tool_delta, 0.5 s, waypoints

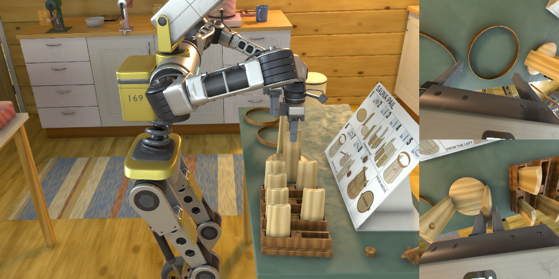R 245 618 1156, 0 100 -7, -4 -7 -100, 13. L 238 697 1508, -1 92 -39, -3 -39 -92, 110. Base. Camera 1581, -2 47 88, 100 4 0

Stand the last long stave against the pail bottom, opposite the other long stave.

R501500500500500500515 L500500500 B500500500
